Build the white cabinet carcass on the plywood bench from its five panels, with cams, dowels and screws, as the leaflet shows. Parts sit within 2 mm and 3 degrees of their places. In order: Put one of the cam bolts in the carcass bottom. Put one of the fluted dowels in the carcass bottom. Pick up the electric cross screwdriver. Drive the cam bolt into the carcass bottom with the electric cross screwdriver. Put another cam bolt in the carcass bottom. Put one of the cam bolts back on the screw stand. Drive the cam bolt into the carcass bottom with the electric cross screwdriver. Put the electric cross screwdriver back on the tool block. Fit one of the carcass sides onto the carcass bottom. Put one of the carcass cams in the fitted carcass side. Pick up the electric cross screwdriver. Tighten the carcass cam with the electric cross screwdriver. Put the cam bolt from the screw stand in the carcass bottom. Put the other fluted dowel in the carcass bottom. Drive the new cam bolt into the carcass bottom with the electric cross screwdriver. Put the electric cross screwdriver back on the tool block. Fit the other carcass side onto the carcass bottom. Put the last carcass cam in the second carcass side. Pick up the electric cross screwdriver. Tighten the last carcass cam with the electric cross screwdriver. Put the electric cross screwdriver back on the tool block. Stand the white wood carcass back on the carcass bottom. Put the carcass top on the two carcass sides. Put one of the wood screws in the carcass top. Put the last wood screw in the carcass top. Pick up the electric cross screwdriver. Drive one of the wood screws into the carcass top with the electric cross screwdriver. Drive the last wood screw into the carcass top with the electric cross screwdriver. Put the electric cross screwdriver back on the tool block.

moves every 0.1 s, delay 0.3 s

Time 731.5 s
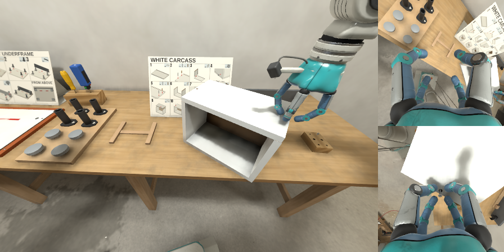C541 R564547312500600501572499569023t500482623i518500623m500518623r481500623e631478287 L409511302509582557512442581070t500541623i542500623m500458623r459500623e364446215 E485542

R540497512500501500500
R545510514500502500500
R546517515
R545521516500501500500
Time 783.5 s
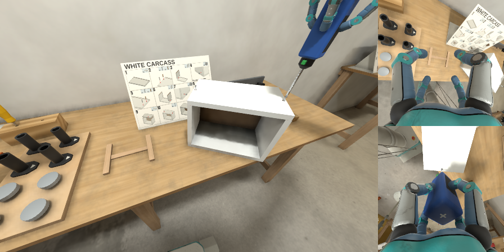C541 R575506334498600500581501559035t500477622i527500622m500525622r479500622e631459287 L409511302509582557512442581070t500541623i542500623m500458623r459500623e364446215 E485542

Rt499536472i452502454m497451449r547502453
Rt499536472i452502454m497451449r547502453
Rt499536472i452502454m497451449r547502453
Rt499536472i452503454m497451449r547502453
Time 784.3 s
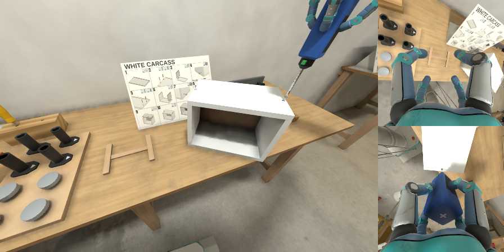C541 R575506334498600500581501559035t500477622i527500622m500525622r479500622e631459287 L409511302509582557512442581070t500541623i542500623m500458623r459500623e364446215 E485542

Rt499536472i452503454m497451449r547502452
Rt499536472i452503454m497451449r547502452
Rt499536472i452503454m497451449r547502452
Rt499536472i452503454m497451449r547502452
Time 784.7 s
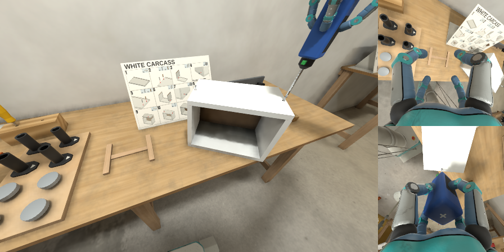C541 R575506334498600500581501559035t500477622i527500622m500525622r479500622e631459287 L409511302509582557512442581070t500541623i542500623m500458623r459500623e364446215 E485542

Rt499536472i452503454m497451449r547502452
R501503499t499536472i452503454m497451449r547502452
R501504499t499536472i452503454m497451449r547502452
R501506499t499536472i452503454m497451449r547502452
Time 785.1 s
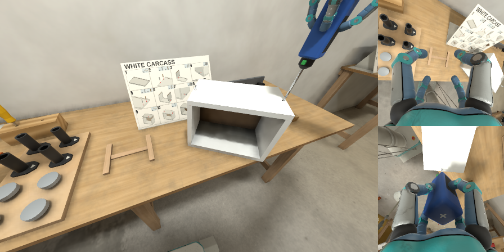C541 R575506334498600500581501559035t500477622i527500622m500525622r479500621e631459287 L409511302509582557512442581070t500541623i542500623m500458623r459500623e364446215 E485542

R501508500t499536472i453503454m497451449r547502452
R501509500t499536472i453503454m497451451r547502453
R501511500t499536472i453503454m497451451r547503454
Rt500538469i451500454m500452454r545500454
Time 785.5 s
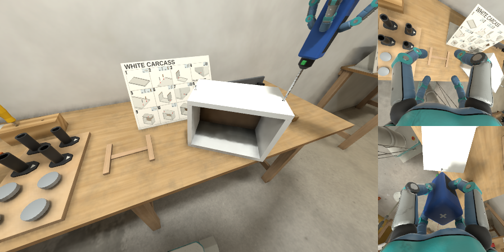C541 R575506334498600501581501559035t500477622i527500622m500525622r479500621e631459287 L409511302509582557512442581070t500541623i542500623m500458623r459500623e364446215 E485542

R502511500
R502511500
hold
R501511499
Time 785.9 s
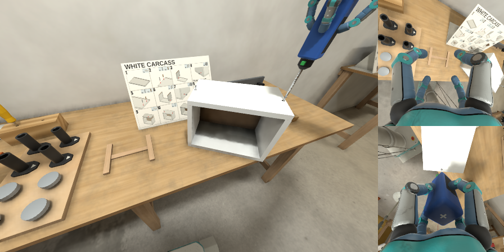C541 R575506334498600501581501559034t500477622i527500622m500525622r479500621e632459287 L409511302509582557512442581070t500541623i542500623m500458623r459500623e364446216 E485542

hold
hold
R501511500
hold
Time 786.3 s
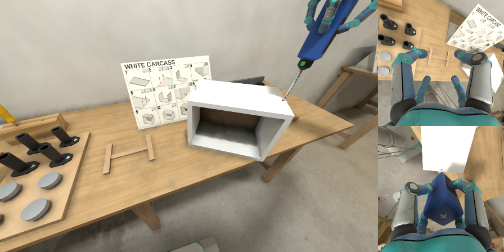C541 R575507334498600501581501559034t500477622i527500622m500525622r479500621e632459287 L409511302509582557512442581070t500541623i542500623m500458623r459500623e364446216 E485542

hold
hold
hold
hold
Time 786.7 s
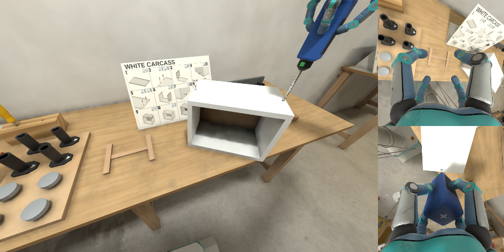C541 R575507334498600501581501559034t500477622i527500622m500525622r479500621e632459287 L409511302509582557512442581070t500541623i542500623m500458623r459500623e364446216 E485542

hold
hold
R502510499
R502512499
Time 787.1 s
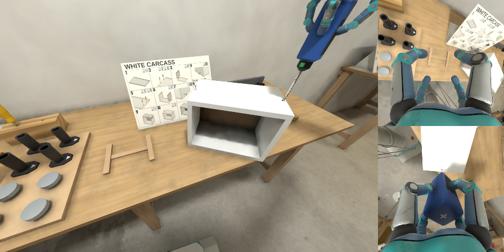C541 R575507334498600501581501559034t500477622i527500622m500525622r479500621e632460287 L409511302509582557512442581070t500541623i542500623m500458623r459500623e364446216 E485542

hold
R501513500
hold
hold
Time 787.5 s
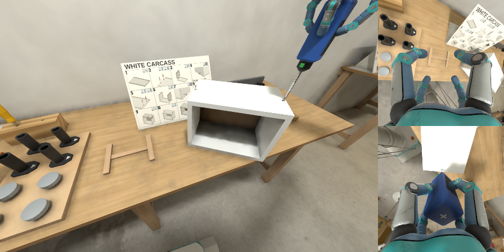C541 R575508334498600501581501559034t500477621i527500622m500525622r479500621e632460287 L409511302509582557512442581070t500541623i542500623m500458623r459500623e364446216 E485542

hold
R502512499
R502512499
hold
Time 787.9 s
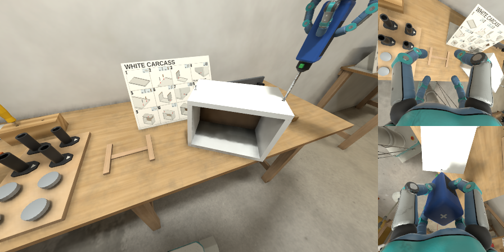C541 R575508334498600502581501559034t500477621i527500622m500525622r479500621e632460287 L409511302509582557512442581070t500541623i542500623m500458623r459500623e364446216 E485542

R502512500
R502512500
R502512499
R502512499
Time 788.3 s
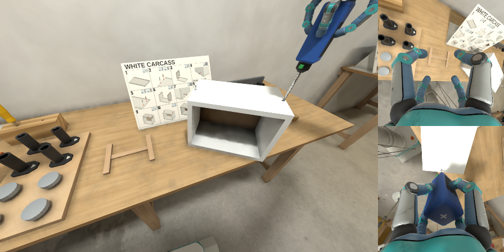C541 R575508334498600502580501559034t500477621i527500622m500525622r479500621e632460287 L409511302509582557512442581070t500541623i542500623m500458623r459500623e364446216 E485542

hold
R502512500
hold
R502512499
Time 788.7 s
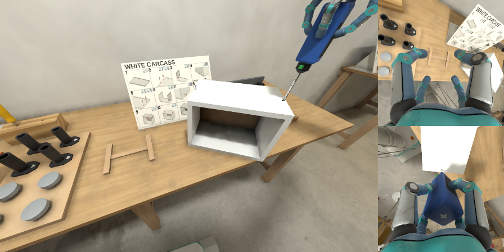C541 R575509334498600502580501559034t500477621i527500622m500525622r479500621e632460287 L409511302509582557512442581070t500541623i542500623m500458623r459500623e364446216 E485542

R502512499
R502512499
hold
R502512500
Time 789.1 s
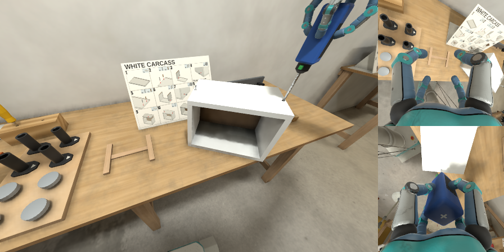C541 R575509334498600502580501560034t500477621i527500622m500525622r479500621e632460287 L409511302509582557512442581070t500541623i542500623m500458623r459500623e364446216 E485542

R502513500
hold
hold
hold
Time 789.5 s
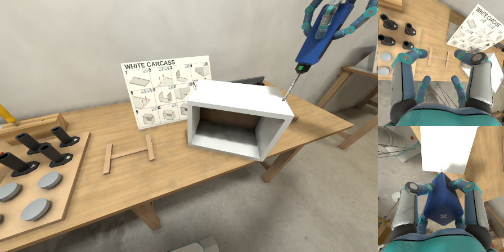C541 R575509334498600502580501560034t500477621i527500622m500525622r479500621e632460287 L409511302509582557512442581070t500541623i542500623m500458623r459500623e364446216 E485542

R502513499
hold
hold
R502513500
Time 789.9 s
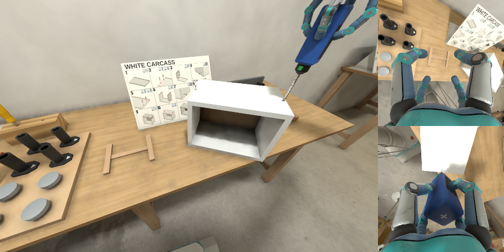C541 R575509334498600502580501560034t500477621i527500622m500525622r479500621e632460287 L409511302509582557512442581070t500541623i542500623m500458623r459500623e364446216 E485542

hold
hold
R501513499
hold
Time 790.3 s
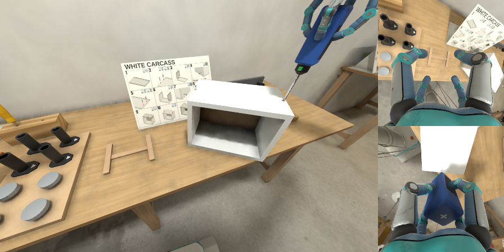C541 R575510334498600502580501560034t500478621i527500622m500525622r479500621e632460287 L409511302509582557512442581070t500541623i542500623m500458623r459500623e364446216 E485542

hold
hold
hold
hold
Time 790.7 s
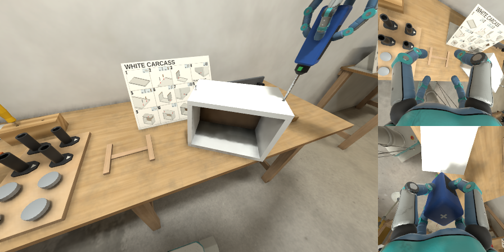C541 R575510334498600502580501560034t500478621i527500622m500525622r479500621e632460287 L409511302509582557512442581070t500541623i542500623m500458623r459500623e364446216 E485542

hold
R502514500
hold
hold
hold
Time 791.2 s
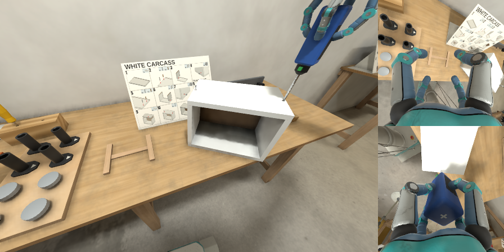C541 R575510334498600502580500560034t500478621i527500622m500525622r479500621e632460287 L409511302509582557512442581070t500541623i542500623m500458623r459500623e364446216 E485542

hold
hold
hold
R503506499
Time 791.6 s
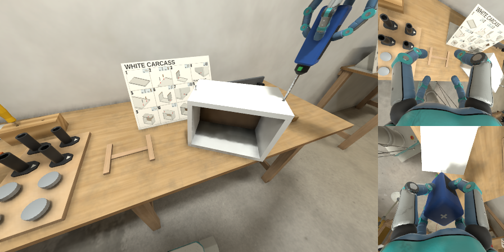C541 R575510334498600502580500560034t500478621i527500622m500525621r479500621e632460287 L409511302509582557512442581070t500541623i542500623m500458623r459500623e364446216 E485542

R502496499
R497482501
R489468502
R476468504e483493518
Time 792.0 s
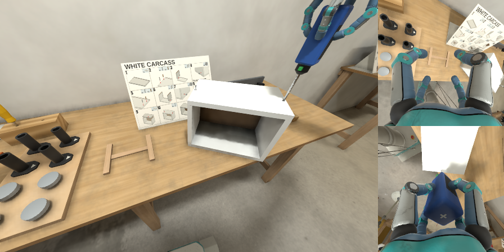C541 R575509334498600501580501560034t500477621i527500622m500525622r479500621e632460287 L409511302509582557512442581070t500541623i542500623m500458623r459500623e364446215 E485542

R465477508500501500500e474496526
R458486512
R454492513
R452495512
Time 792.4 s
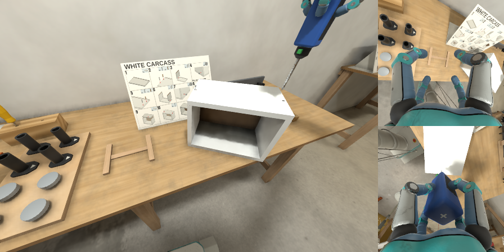C541 R568499335498600500581501559034t500477621i527500622m500525622r479500621e627458291 L409511302509582557512442581070t500541623i542500623m500458623r459500623e364446215 E485542

R452496510500500499500
R452496511
R452496512
R451496512
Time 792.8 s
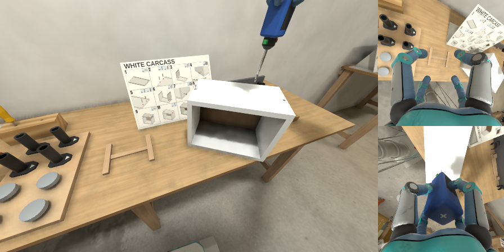C541 R548496341499600500581501558034t500477621i527500622m500525622r479500621e612459303 L409510302509582557512442581070t500541623i542500623m500458623r459500623e364446215 E485542

R453496511
R456498510
R461501509
R473504506501500500500
